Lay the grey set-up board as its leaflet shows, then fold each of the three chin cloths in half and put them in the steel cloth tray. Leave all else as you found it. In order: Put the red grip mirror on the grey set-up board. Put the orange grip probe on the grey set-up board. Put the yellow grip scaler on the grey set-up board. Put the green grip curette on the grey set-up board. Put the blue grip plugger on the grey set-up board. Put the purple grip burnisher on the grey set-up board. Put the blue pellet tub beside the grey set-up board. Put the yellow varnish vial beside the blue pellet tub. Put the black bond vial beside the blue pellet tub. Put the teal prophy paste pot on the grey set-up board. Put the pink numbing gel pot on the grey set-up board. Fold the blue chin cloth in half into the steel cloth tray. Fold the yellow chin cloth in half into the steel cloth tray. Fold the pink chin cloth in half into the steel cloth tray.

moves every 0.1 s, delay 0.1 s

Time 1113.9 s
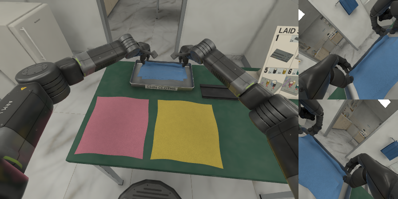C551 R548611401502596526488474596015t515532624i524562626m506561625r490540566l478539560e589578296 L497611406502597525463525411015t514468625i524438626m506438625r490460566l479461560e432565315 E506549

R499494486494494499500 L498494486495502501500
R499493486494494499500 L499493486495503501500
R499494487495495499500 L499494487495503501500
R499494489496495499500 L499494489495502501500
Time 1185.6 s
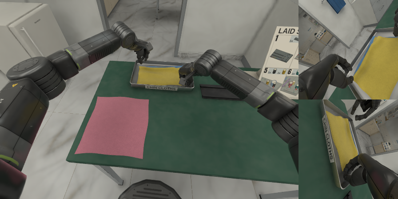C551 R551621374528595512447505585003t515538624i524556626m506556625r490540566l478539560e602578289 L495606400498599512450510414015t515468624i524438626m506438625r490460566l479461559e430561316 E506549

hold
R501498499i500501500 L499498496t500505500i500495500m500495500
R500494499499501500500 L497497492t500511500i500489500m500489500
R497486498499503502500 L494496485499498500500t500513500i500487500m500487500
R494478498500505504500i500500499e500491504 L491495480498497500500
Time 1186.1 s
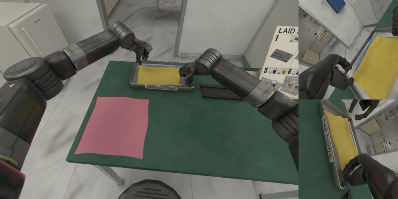C551 R551620374528595510448506585004t515538624i524557626m506556625r490540566l478539560e601578289 L494606398498599512451509414030t515476624i524430626m506430625r490460566l479461559e428561315 E506549

R491476497499506506500i500499499 L490495477497496500500t500505500
R489478496499507507500 L489495477497496500500
R485481494499508506500 L488495478498497500500
R483482493499508505500 L487496478498498500500
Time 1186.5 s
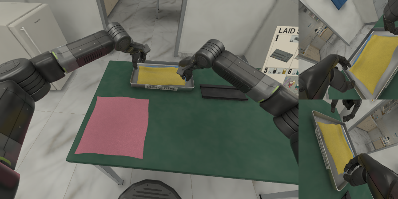C551 R547611373520598507456503590003t515538624i524556625m506556625r490540566l478539560e601575290 L489604389498600508455506411043t515482624i524424626m506424625r490460566l479461559e420560313 E506549

R481483493499508506500 L486497478498498500500e481497492
R481485492499508506500 L486498478498498500500e482497492
R483487492499507505500 L488497481498498500500e484497492
R486489493500506504500 L490498484498498500500
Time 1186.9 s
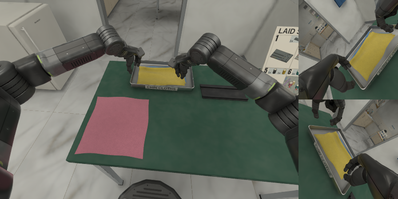C551 R539605370513599504467501594003t515538624i524556625m506556625r490540566l478539560e599574293 L484603380498600506458505409044t515483624i524424626m506424625r490460566l479461559e412560309 E506549

R491492496500504502500 L493498489
R495496497500502501500 L496499493
R498497498500501501500 L499498496
hold
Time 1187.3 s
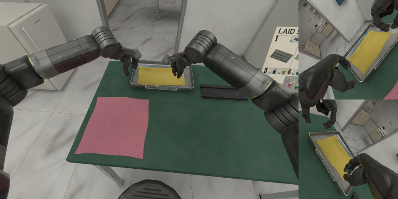C551 R536603369510599503472500596003t515538624i524556625m506556625r490540566l478539560e597574294 L481603377498600505459503409044t515483624i524424626m506424625r490460566l479461559e407559307 E506549

hold
hold
R497500496t500493500i500507500m500507500 L498499495
R493500491500501500500t500488500i500512500m500513500 L494500491500499500500
R487500484500501501500t500484500i500516500m500516500 L488501483
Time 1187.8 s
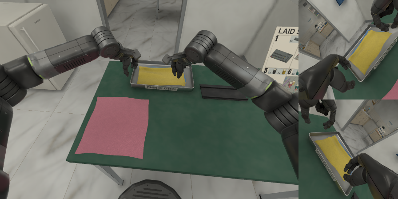C551 R535603368510599503472500596006t515536624i524557625m506557625r490540566l478539560e596574294 L481603376497600505459503409044t515483624i524424626m506424625r490460566l479461559e407559307 E506549

R482500478500502502500t500486500i500514500m500514500 L483501476500499500500
R478501474500503502500 L480501472500499500500
R477501474500503501500 L479501472499498499500
R478502474500503501500 L479502471
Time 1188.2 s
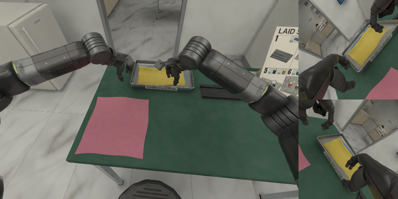C551 R528604360508600503475499597041t515519624i524575625m506575625r490540566l478539560e595576294 L474604368498600505461504408044t515483624i524424626m506424625r490460566l479461559e398560301 E506549

R478502474500502502500e491504503 L479502471
R478502474500502502500 L480501472500499500500e477495478
R478501473500503502500 L480501472499498500500
R478501473 L480501472
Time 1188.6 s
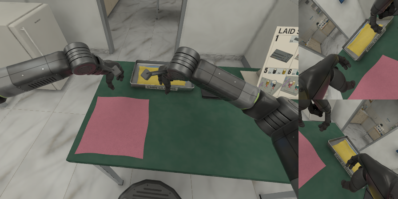C551 R519605350506600503478498598044t515518624i524576625m506576625r490540566l478539560e592578295 L465605356498600504463504407044t515483624i524424626m506424625r490460566l479461559e388559292 E506549

R478502474500502501500 L480502471499499500500
R478502473500503502500 L480502471
R478502473500503502500 L480502471500499500500
R480503474500503501500 L481503471499499500500
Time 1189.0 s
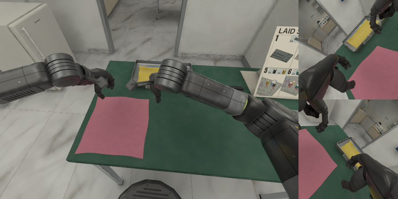C551 R509606339504600503482498598044t515518624i524576625m506576625r490540566l478539560e586582296 L457606344499600504465503407044t515483624i524424626m506424625r490460566l479461559e380558281 E506549

R480505473500502501500e485500505 L482505471499498500500
R482509473e489495505 L485508472
R486512474500501501500e489500503 L487513472500499500500
R488517475e488509499 L489517474500499500500
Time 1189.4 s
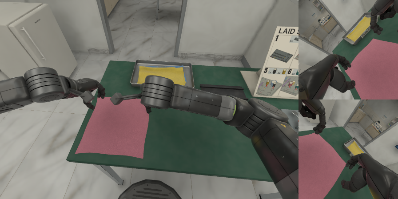C551 R500608328502600503485497599044t515518624i524576625m506576625r490540566l478539560e580583298 L449608333499600503467503406044t515483624i524424626m506424625r490460566l479461559e373556269 E506549

R490520478499501500500 L492520476
R493520483 L495520483
R496519489 L497519488
R498515494 L498514494
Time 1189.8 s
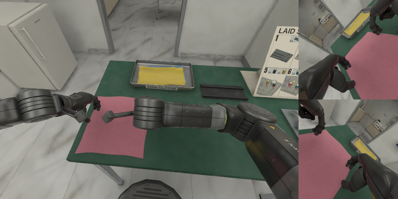C551 R496616319502600503487498599044t515518624i524576625m506576625r490540566l478539560e576587297 L445616324499600504467503406044t515483624i524424626m506424625r490460566l479461559e370555260 E506549

R499509498 L500509497
R500504499
hold
L501499500
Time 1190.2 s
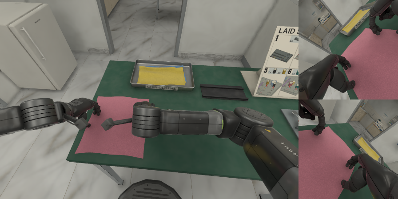C551 R495621318502600502487498599044t515518624i524576625m506576625r490540566l478539560e575590295 L444621322499600503467503405044t515483624i524424626m506424625r490460566l479461559e370556259 E506549

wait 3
R502499500
R502499501 L502499500
hold
hold
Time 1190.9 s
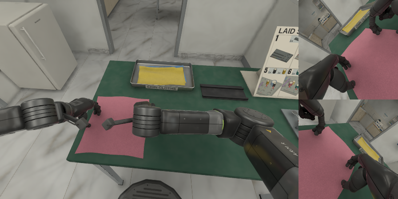C551 R495621318502600502487498599044t515518624i524576625m506576625r490540566l478539560e575590295 L445621322499600503467503406044t515483624i524424626m506424625r490460566l479461559e370556259 E506549

hold
R501500499 L501500500
R501501500
R501503500 L501502501499500500500
R501504501499501501500 L501503501
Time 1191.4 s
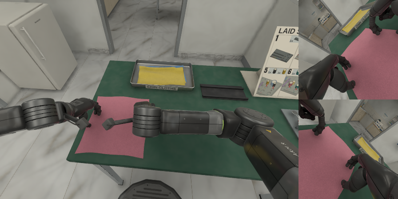C551 R495621318502600502487498599044t515518624i524576625m506576625r490540566l478539560e576590295 L445621322499600503467503405044t515483624i524424626m506424625r490460566l479461559e370556260 E506549

R501504501 L501504501499500501500
R501504500499500501500 L501504501
R501504500 L501504500
R501504500 L501503500
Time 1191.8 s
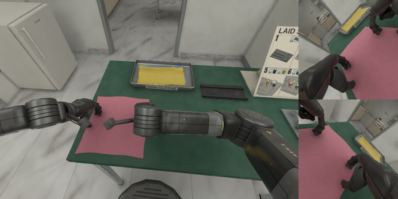C551 R495623318501600501487499599044t515518624i524576625m506576625r490540566l478539560e576591294 L445623323498600502467501405044t515483624i524424626m506424625r490460566l479461559e370557261 E506549

hold
R501503500 L501504500
R501503500t500499501
Li500499499
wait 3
